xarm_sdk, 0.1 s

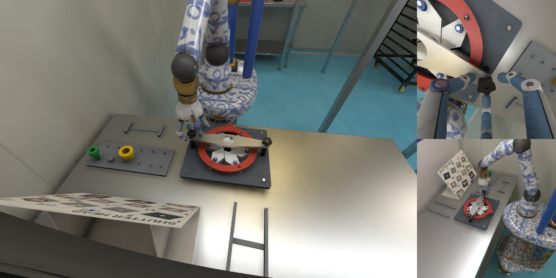R 439 -42 119, 0 0 -100, -2 -100 0, 47, tips 0 -32 147, 27 16 147, -28 16 147. Base. Camera 920 108 620, -67 -12 -73, -16 99 -1
arm.set_servo_cartesian([439.2, -42.2, 118.7, 179.9, -0.1, -1.4])
arm.set_gripper_position(283)
arm.move_thumb(0.0, -31.6, 146.9)
arm.move_index(27.2, 15.7, 146.7)
arm.move_middle(-27.9, 15.9, 146.8)
base.move(0.0, 0.0, 0.0)

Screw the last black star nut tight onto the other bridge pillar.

arm.set_servo_cartesian([439.2, -42.0, 119.5, 180.4, 0.0, 28.6])
arm.set_gripper_position(279)
arm.move_thumb(0.0, -31.5, 147.0)
arm.move_index(27.1, 15.6, 146.7)
arm.move_middle(-27.8, 15.7, 146.9)
